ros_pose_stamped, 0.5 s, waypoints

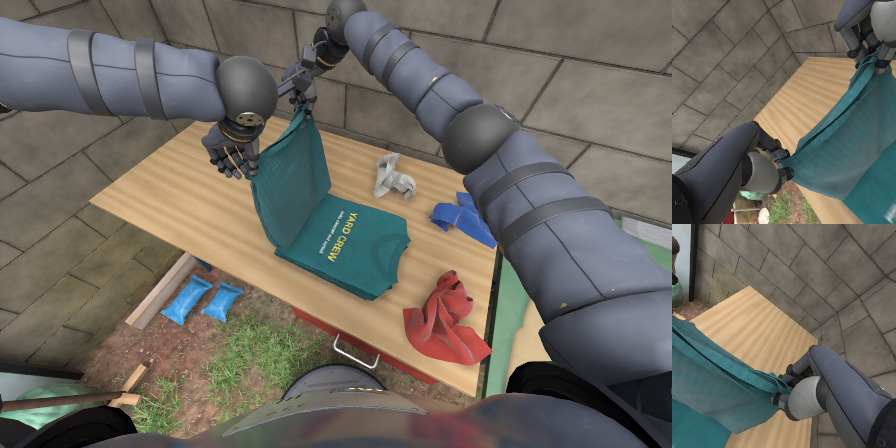R 704 24 1140, 0 0 -100, 54 84 0, 2, tips 18 33 125, 23 51 126, 4 48 126, -13 47 122, -28 49 109. L 521 132 1140, 0 0 -100, -74 -67 0, 0, tips 14 -38 124, 21 -54 127, 7 -52 127, -13 -47 121, -27 -49 109. Base. Head -5 55. Camera 122 -6 1496, 57 -5 -82, -9 -100 0
right_pose: {position: {x: 0.7041, y: 0.0238, z: 1.1403}, orientation: {x: -0.281, y: -0.960, z: 0.000, w: 0.001}}
right_gripper: {position: 0.0019}
right_thumb: {thumb_x: 0.0183, thumb_y: 0.0328, thumb_z: 0.1250}
right_index: {index_x: 0.0225, index_y: 0.0512, index_z: 0.1260}
right_middle: {middle_x: 0.0037, middle_y: 0.0483, middle_z: 0.1258}
right_ring: {ring_x: -0.0126, ring_y: 0.0466, ring_z: 0.1221}
right_little: {little_x: -0.0280, little_y: 0.0490, little_z: 0.1094}
left_pose: {position: {x: 0.5214, y: 0.1317, z: 1.1402}, orientation: {x: 0.915, y: -0.404, z: 0.001, w: 0.000}}
left_gripper: {position: 0.0000}
left_thumb: {thumb_x: 0.0141, thumb_y: -0.0379, thumb_z: 0.1241}
left_index: {index_x: 0.0212, index_y: -0.0536, index_z: 0.1265}
left_middle: {middle_x: 0.0066, middle_y: -0.0519, middle_z: 0.1266}
left_ring: {ring_x: -0.0125, ring_y: -0.0472, ring_z: 0.1212}
left_little: {little_x: -0.0273, little_y: -0.0493, little_z: 0.1091}
base: {forward: 0.0000, left: 0.0000, turn_left: 0.000}
head: {pan: -0.088, tilt: 0.960}

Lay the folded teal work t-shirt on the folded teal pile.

right_pose: {position: {x: 0.7162, y: 0.0521, z: 1.1401}, orientation: {x: -0.281, y: -0.958, z: -0.061, w: -0.018}}
right_gripper: {position: 0.0000}
right_thumb: {thumb_x: 0.0195, thumb_y: 0.0679, thumb_z: 0.1086}
right_index: {index_x: 0.0184, index_y: 0.0304, index_z: 0.1160}
right_middle: {middle_x: 0.0054, middle_y: 0.0386, middle_z: 0.1197}
right_ring: {ring_x: -0.0126, ring_y: 0.0465, ring_z: 0.1221}
right_little: {little_x: -0.0279, little_y: 0.0490, little_z: 0.1094}
left_pose: {position: {x: 0.5334, y: 0.1606, z: 1.1401}, orientation: {x: 0.914, y: -0.404, z: 0.019, w: -0.041}}
left_thumb: {thumb_x: 0.0190, thumb_y: -0.0704, thumb_z: 0.1080}
left_index: {index_x: 0.0195, index_y: -0.0313, index_z: 0.1164}
left_middle: {middle_x: 0.0044, middle_y: -0.0406, middle_z: 0.1206}
left_ring: {ring_x: -0.0125, ring_y: -0.0470, ring_z: 0.1211}
left_little: {little_x: -0.0271, little_y: -0.0499, little_z: 0.1090}
head: {pan: -0.085, tilt: 0.960}
